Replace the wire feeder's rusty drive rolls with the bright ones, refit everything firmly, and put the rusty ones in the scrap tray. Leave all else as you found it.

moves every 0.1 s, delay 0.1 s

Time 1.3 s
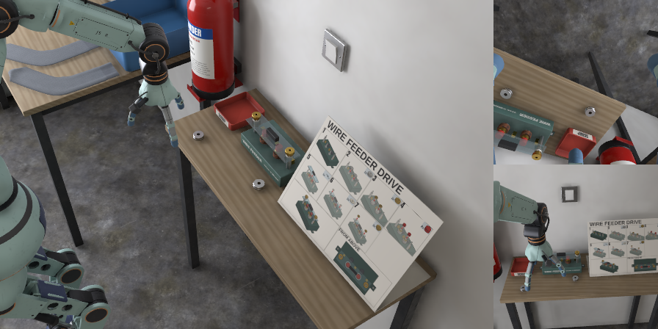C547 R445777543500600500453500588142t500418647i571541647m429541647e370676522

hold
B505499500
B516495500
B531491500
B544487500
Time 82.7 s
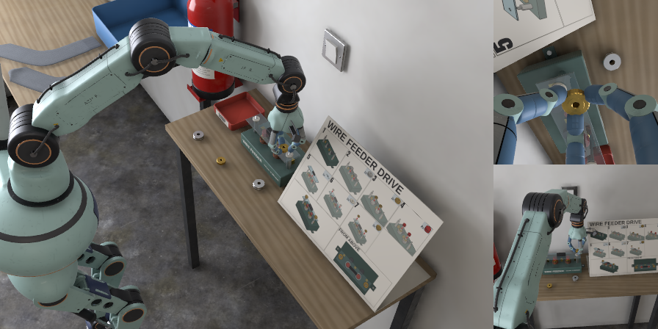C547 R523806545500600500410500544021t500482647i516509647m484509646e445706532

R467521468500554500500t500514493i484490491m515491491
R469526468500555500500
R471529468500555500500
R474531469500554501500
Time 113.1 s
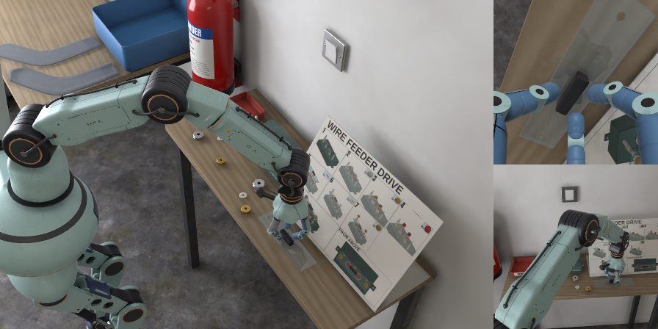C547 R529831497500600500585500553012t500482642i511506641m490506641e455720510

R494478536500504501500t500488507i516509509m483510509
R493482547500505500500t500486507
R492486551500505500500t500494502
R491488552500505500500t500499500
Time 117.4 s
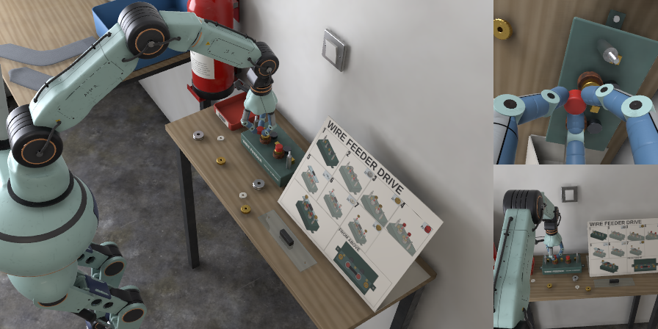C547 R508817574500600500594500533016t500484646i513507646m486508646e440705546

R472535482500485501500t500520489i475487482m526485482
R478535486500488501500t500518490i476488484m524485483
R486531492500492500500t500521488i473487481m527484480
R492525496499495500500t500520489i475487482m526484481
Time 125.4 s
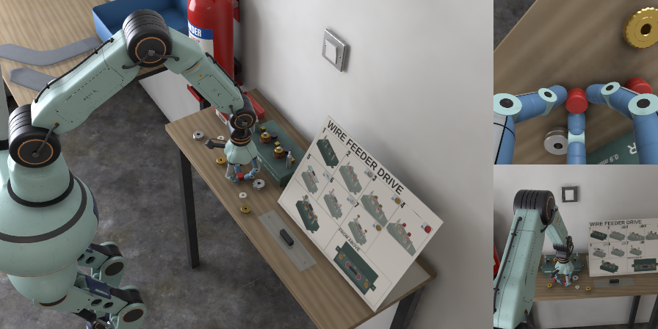C547 R497838551500600500564500577025t500479646i519511646m484510646e444707539

Ri508505500m489505500
R500499500i506504501m492504501
R500492500m496502500
R502484501t500509497i488493496m512493496
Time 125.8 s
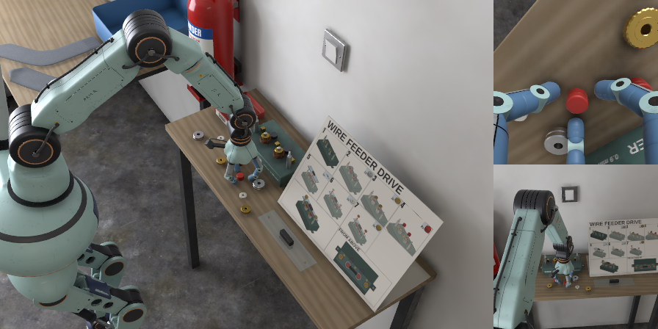C547 R497837551500600500564500577043t500474646i527515646m473515646e443706538

R508474503t500518492i475485488m526485488
R515468506t500498501i498499501m502499501
R526466511
R534469515i512507506
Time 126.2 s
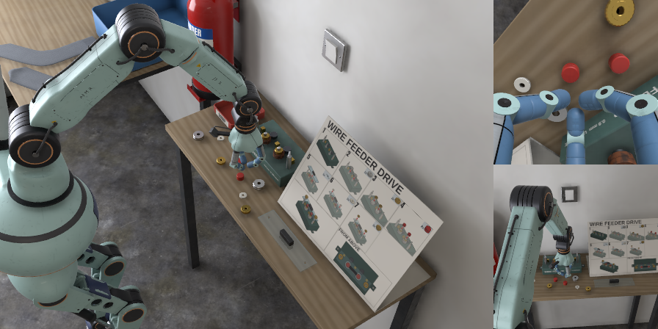C547 R503824554500600500564500577025t500478645i517510645m483510644e441703538

R540472517
R539476517
R535485515
R529495512
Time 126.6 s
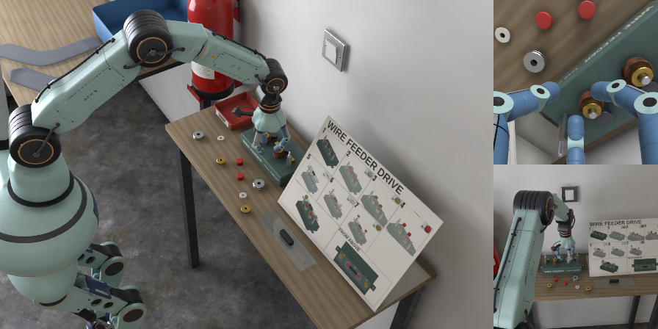C547 R520814561499600500564501577036t500474646i522513646m478513646e446710540

R518509508
R508520504
R503520501
R501515500
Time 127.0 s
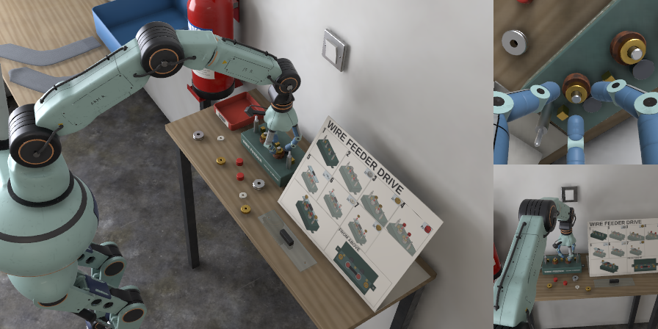C547 R525820563499600500564501577036t500474646i522513646m478513646e450718542

R500508500
hold
hold
hold
Rt500505500i496498500m504498500
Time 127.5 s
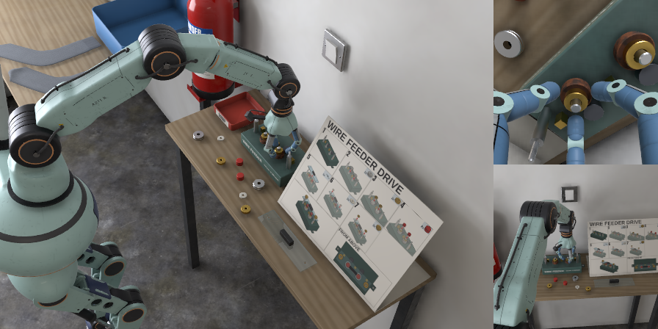C547 R525822563500600500564500577036t500474646i522513646m478513646e451719542

hold
Rt500505500i496498500m504498500
Rt500505500i496497500m504497500
Rt500505500i496497500m504497500
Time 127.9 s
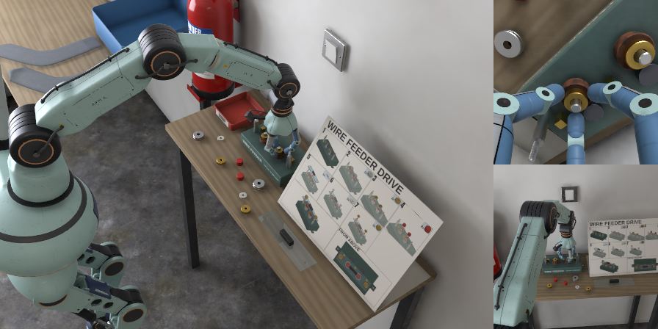C547 R525822563500600500564500577026t500480646i518511647m482511647e451719542

Rt500505500i496497500m504497500
Rt500502500i495498500m505498500
Rt500502499i497499499m502499499
Rt500505497i493496496m506497496
Rt500509496i490494494m510494494
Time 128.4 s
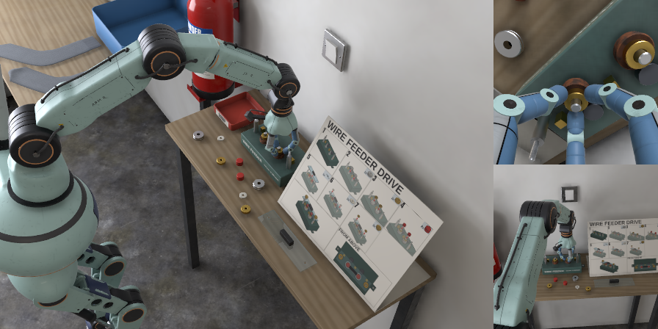C547 R525822563500600500564500577020t500482647i516509647m484509647e451719542

R500498500t500509496i489493494m511494494
R500492500
R500486500
R500484500
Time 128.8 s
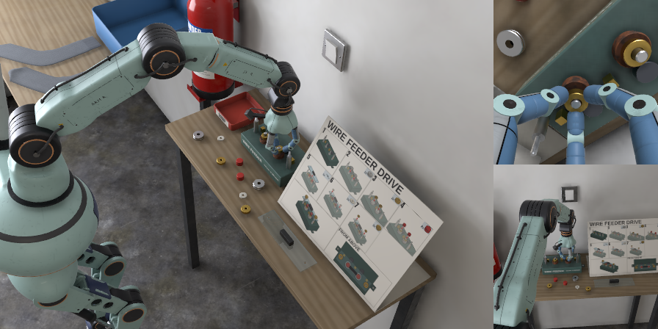C547 R525819563500600500564500577019t500483646i515508646m485509646e450717542

R498482498500499500500
R496480494500497500500
R489486486500493500500
R481497474500488500500
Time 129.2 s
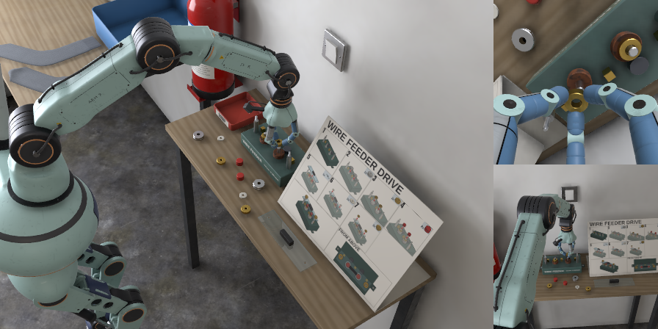C547 R523812560500600500560500580019t500483646i516509646m485509646e446711540

R477509464500483500500
R479519457500478500500
R484526455500476501500
R490530456499476501500
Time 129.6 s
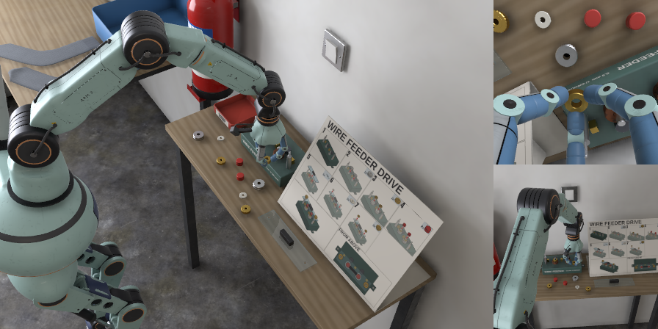C547 R514819543500600501533499594019t500483646i515509646m485509646e444705532

R495534461499479500500
R497537470500483500500
R499531482500489500500
R500523492499495500500i489494494m509494495
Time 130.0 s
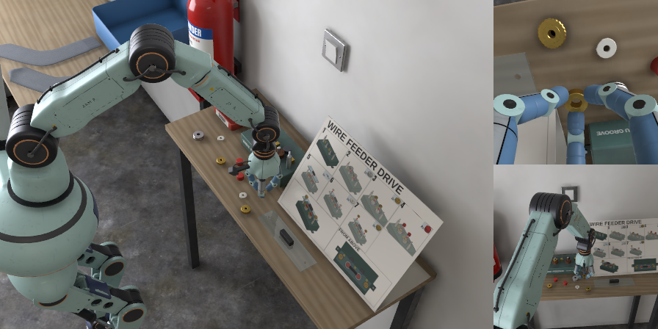C547 R512833530500600501508499600019t500483646i516508646m485509646e449711527

R500516498
R500509500
R499505500
hold
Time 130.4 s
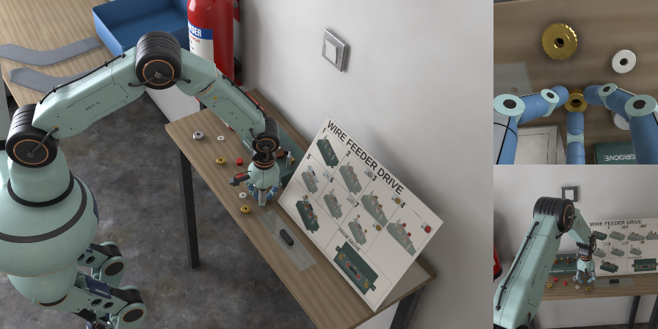C547 R512838529500600500507500600018t500483646i515509646m485508646e451713527

hold
Rt500506497i492495496m507496496
Rt500502499i497498499m503498499
Rt500499500i501501500m499501500
Rt500497500i503502500m497502500
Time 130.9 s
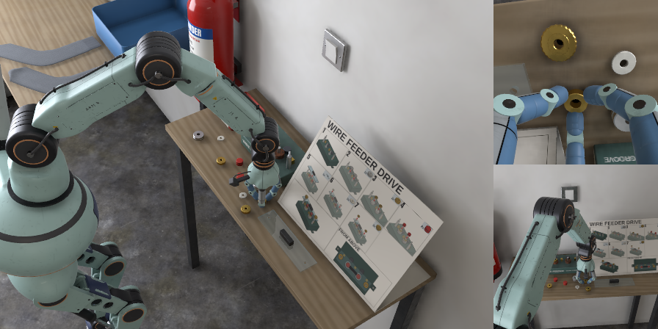C547 R512838529500600500507500600020t500482646i515509646m484508646e451713527

Rt500495500i505503500m496503500
Rt500492500i507504500m494504500
Rt500494500i505503500m496503500
Rt500497500
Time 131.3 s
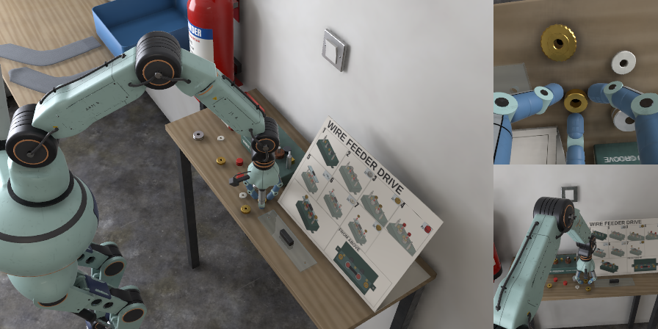C547 R512838529500600500507500600035t500474646i522513646m478512646e451713527

R501499500
R500491500
R500482502500501500500
R500474510500507500500
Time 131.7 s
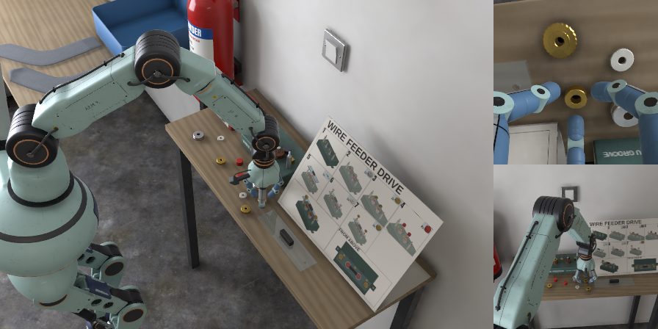C547 R512834529500600500508500600036t500474646i522513646m478513646e449711527

R501470520500515500500
R502472533500525500500
R503475545500534500500
R503479551501539500500
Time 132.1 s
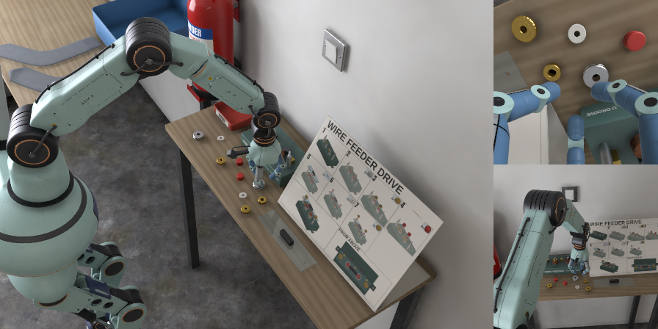C547 R513822543500600500542500591036t500474646i522513646m478513646e445706533

R503480553501542500500
R503481553500542500500
R503484551500539500500
R503489548501534500500
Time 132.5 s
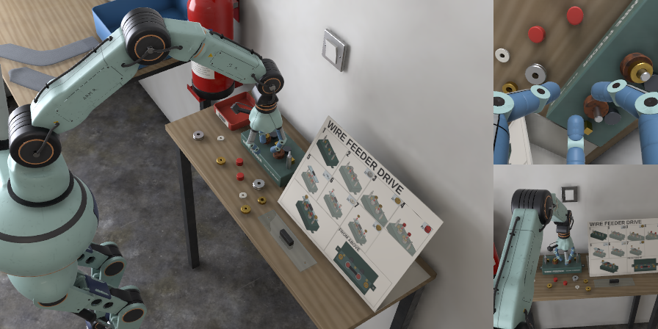C547 R514814566500600499586500550036t500474646i522513646m478513646e443707542

R503497541501526500500
R502510528501517500500
R501521513501508499500
R501522504
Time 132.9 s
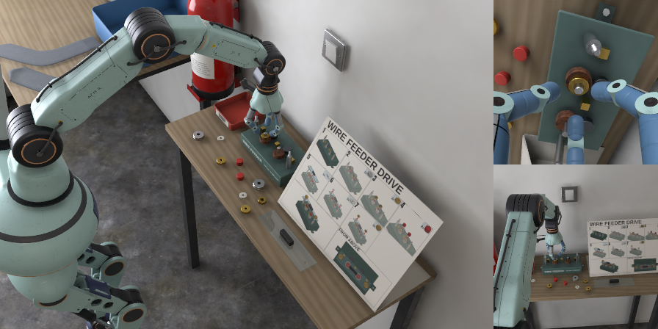C547 R515818578500600500597500525036t500474646i522513646m478513646e444713549

R500516500500501500500
R500509500
hold
hold
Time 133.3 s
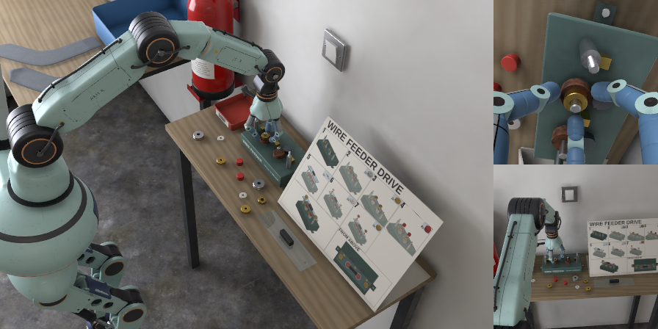C547 R515822579500600500597500524036t500474646i522513646m478513646e446716549

hold
Rt500505500i497498500m503498500
hold
Rt500505500i497498500m503498500
Rt500505500i497498500m503498500
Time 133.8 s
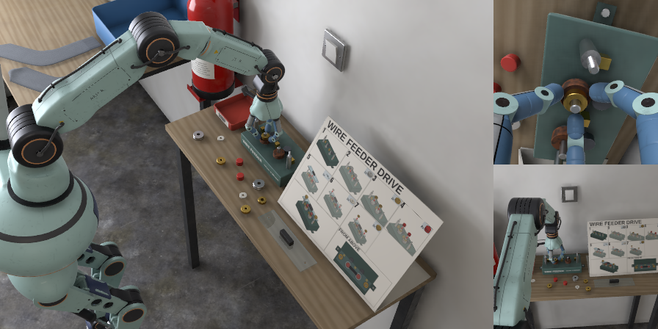C547 R515822579500600500597500524028t500479646i520512646m481511646e446715549

Rt500504500i497498500m503498500
Rt500505500i497498500m503498500
Rt500499500i496498500m504498500
Rt500499500
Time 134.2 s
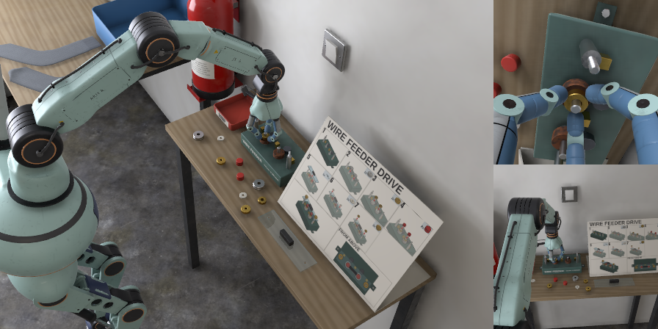C547 R515822579500600500597500524022t500482647i516509646m484509647e446715549

Ri499499500m499501500
Rt500505498i497498498m504498498
Rt500509497i493496496m508496496
Rt500508497
R500497500
R500492500
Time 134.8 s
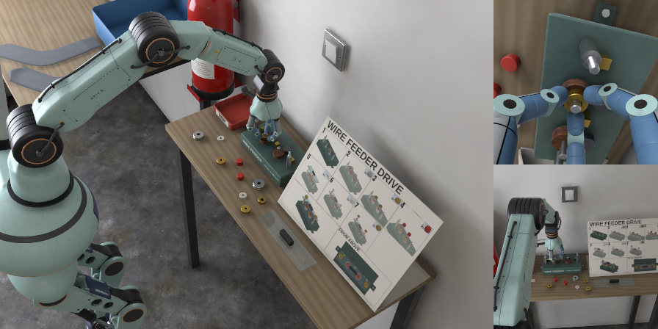C547 R515822579500600500597500524019t500483646i515509646m484509646e446715549

R500488500
R500485500
R499482499
R496480498
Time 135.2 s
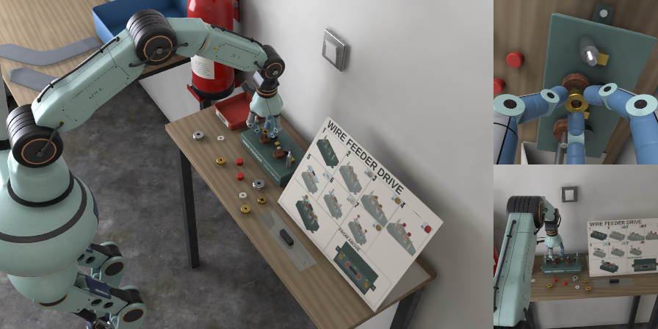C547 R515816579500600500597500524019t500483646i515509646m485509646e444712548

R488484496500499500500
R477494494500498500500
R467506494500497500500
R460518496500496501500
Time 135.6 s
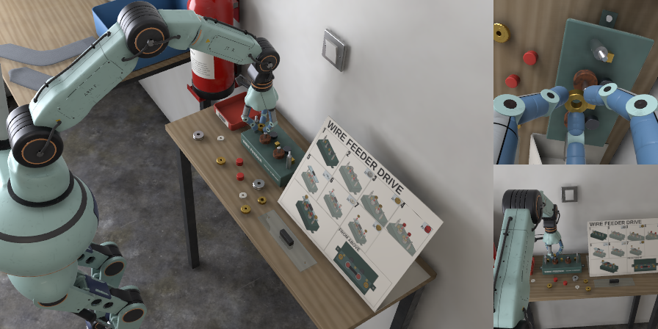C547 R508812576501600500597499526019t500483646i515509646m485509646e438703547

R460528501500496501500
R464535507500496500500
R471538509500496500500i492496496m508495496
R482536508t500508497i491495496m509494495
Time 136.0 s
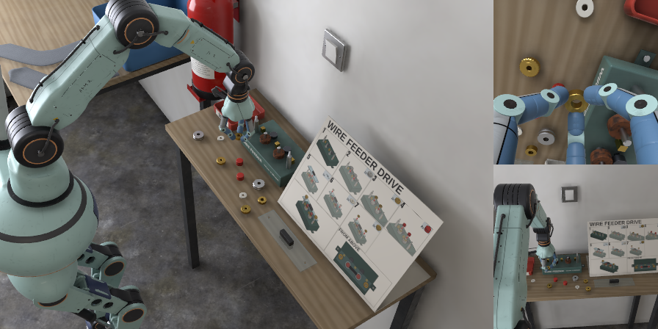C547 R491825578501600500595500532019t500483646i515509646m485509646e435702550

R491530505500498501500i490495495m510494494
R496523501m511494495
R499514500t500506497i494497497m507496497
R500507500
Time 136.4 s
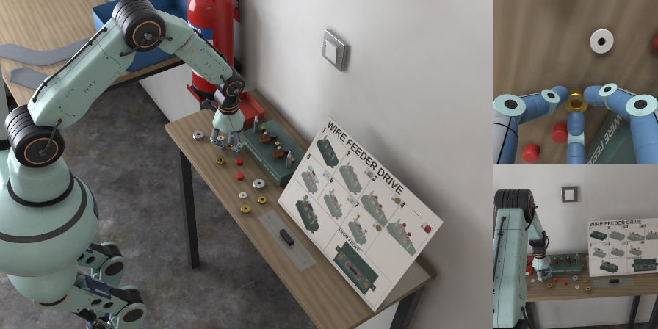C547 R488837579500600500594500534019t500484646i515509646m485509646e438708553

R500504500
hold
hold
Rt500504498i495497497m506497497
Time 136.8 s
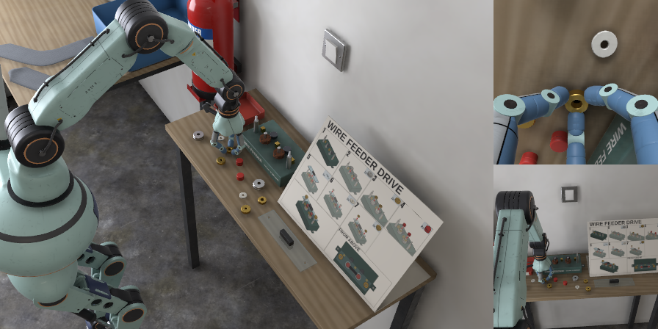C547 R488838579500600500594500534019t500484646i515510646m485509646e439708553

Rt500501499i498499499m502499499
Rt500499500i501501500m499500500
Rt500497500i503502500m497501500
Rt500495500i504503500m495502500
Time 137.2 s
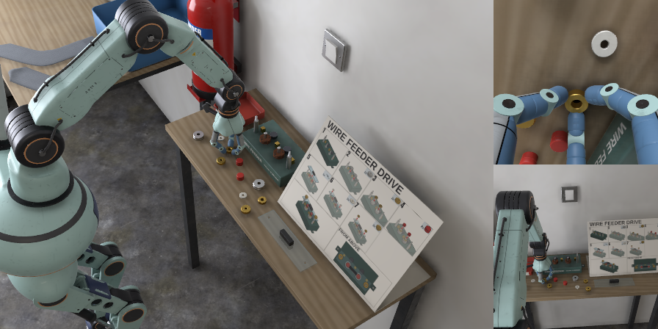C547 R488838579500600500594500534022t500482646i517510646m483510646e439708553

Rt500488500i509505500m490505500
Rt500490501i507503501m493504501
hold
R500499500t500498500
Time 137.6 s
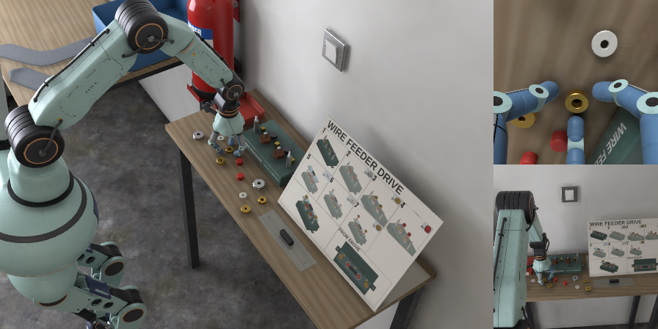C547 R488838579500600500594500534040t500472647i524514646m476514646e439708553

R500493500t500499500m498501500
R501485500
R503475498500501499500
R507467496m501500500
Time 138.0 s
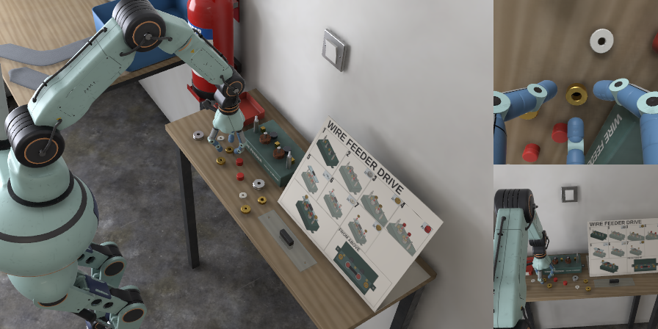C547 R488832579500600500594500534042t500471647i525514647m474515647e436704551

R515463493500502500500m501500500
R524462491500503501500
R532465493500504501500
R537470496500504500500
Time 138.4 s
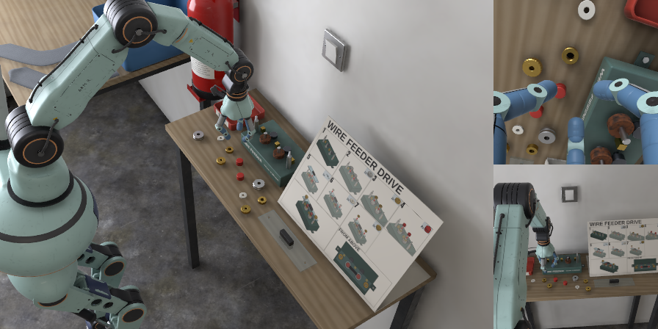C547 R498816576500600500595500530042t500471647i525514647m475515647e435700547

R539478502500504500500
R537488506500503500500
R528505507500502500500
R518520505500502499500
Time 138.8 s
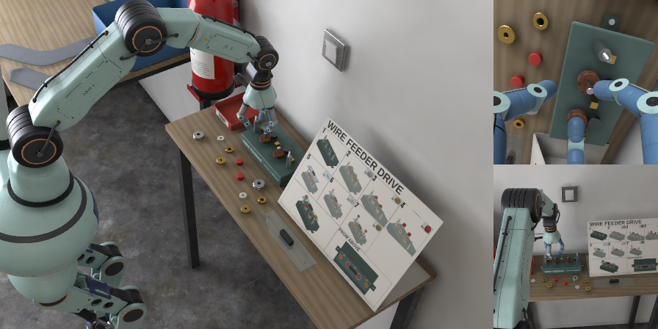C547 R513811578499600500597501526042t500471647i525514647m475515647e442708547

R509530503
R503532502
R501526501
R500516500
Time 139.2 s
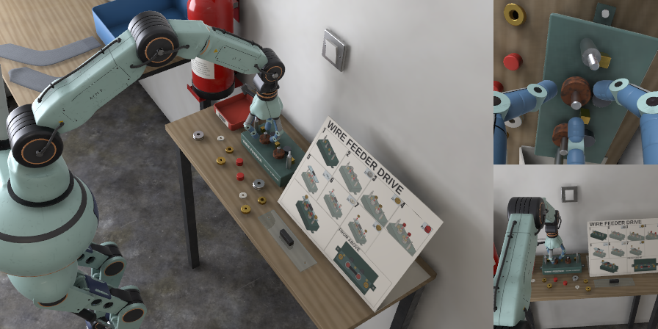C547 R515823579500600500597500524042t500471647i525514647m475515647e446716549

R500508499
R500502500m499501500
hold
hold
R500500500t500505500i496498500m504498500
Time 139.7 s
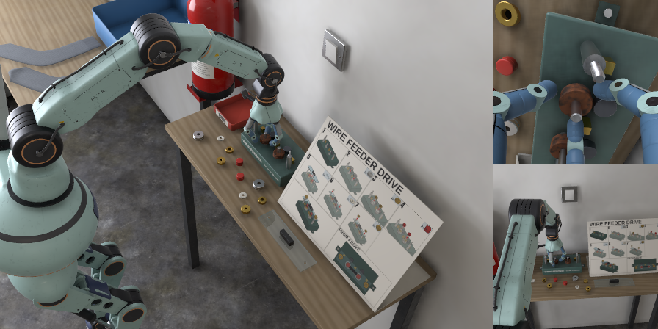C547 R515825578500600500597500524042t500471647i525514647m475514646e446717549

hold
Rt500505500i496498500
Rt500505500i496497500m504498500
Rt500505500i496497500m504498500
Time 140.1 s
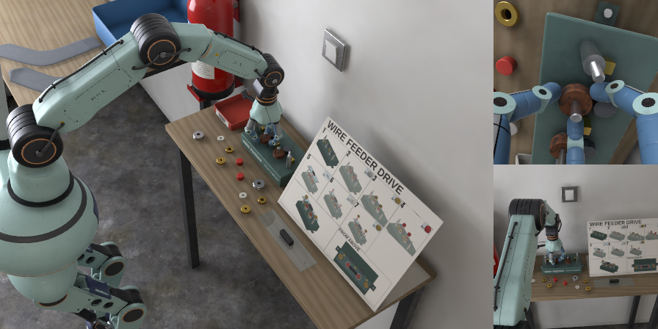C547 R515825578500600500597499524032t500476647i521512647m479512646e446717549

Rt500500499i498499500m504498500
Rt500503498i496498498m503498498
Rt500508497i490494495m509495496
Rt500514495i484491492m514492493
Rt500514494i483490491m516491492
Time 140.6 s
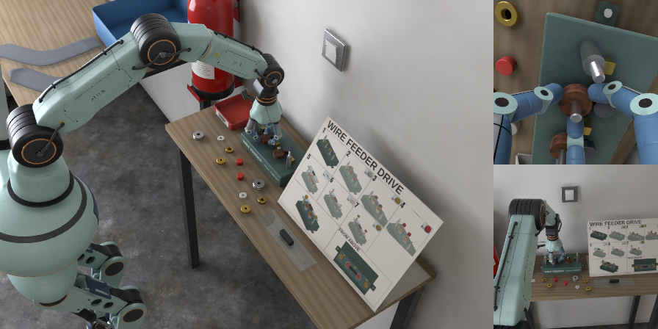C547 R515825578500600500597499524028t500478646i519511646m481511646e446717549

R500499500
R500495500t500512495
R500490500
R500486500i485490492
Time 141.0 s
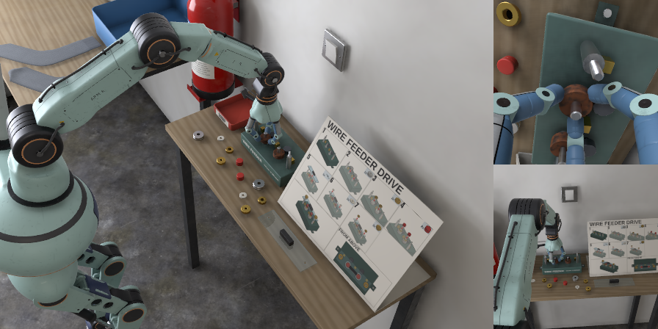C547 R515823578500600500597499524028t500479646i518511646m481511646e446716549

R500483500
R500482500
R500482500
R499480502499500501500
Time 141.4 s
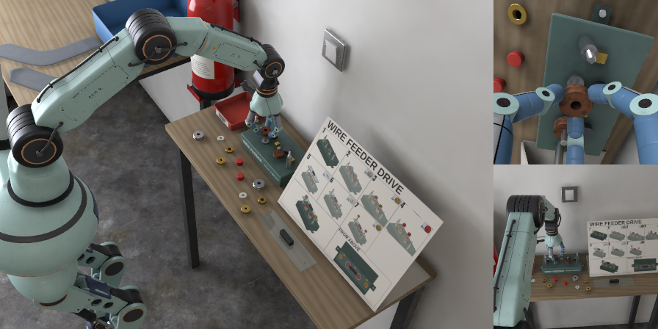C547 R515815579500600500597500524028t500479646i519511646m481511646e444712548

R498477507499499501500
R495479519500497500500
R491483532500495500500
R487491543500493500500
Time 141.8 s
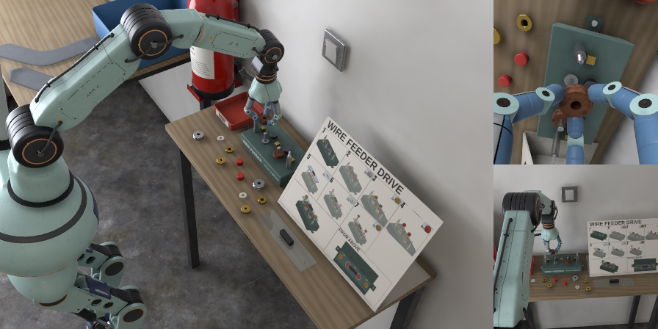C547 R513807586500600500596500529028t500479646i519511646m481511646e441710551

R486500549500492500500
R486505551500491500500
R486507550500491500500
R487514546501492500500
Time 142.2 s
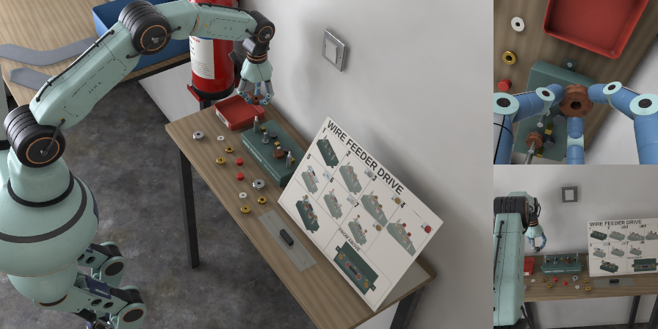C547 R507808608500600499591500541028t500479646i519511646m481511646e439716562

R488522542501492500500
R491532533500492500500
R494539523500493500500
R497538512501496500500
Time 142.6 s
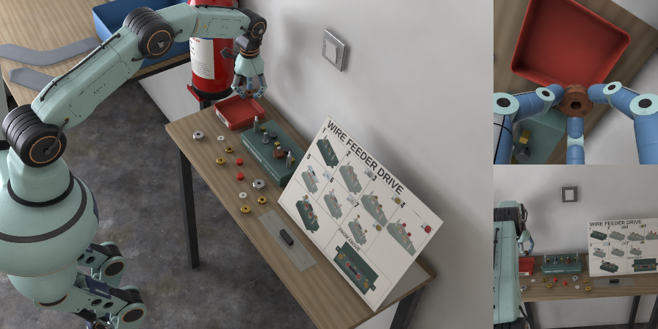C547 R502824623500600499586501552028t500479646i519511646m481511646e440728571

R499531504501498500500
R500525501
R500520500i485489492
R500516500
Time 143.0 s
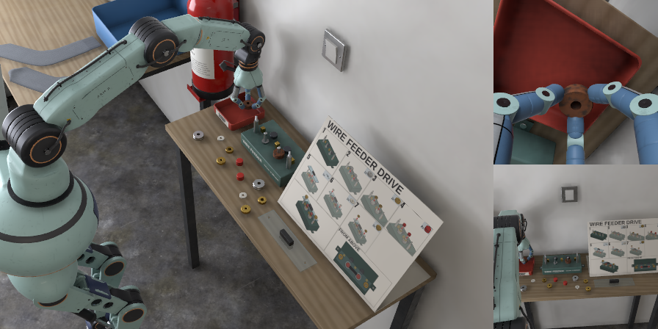C547 R502833624500600500585500553028t500479646i519511646m481511646e441735573

R500512499
R500508500
R500505500
hold
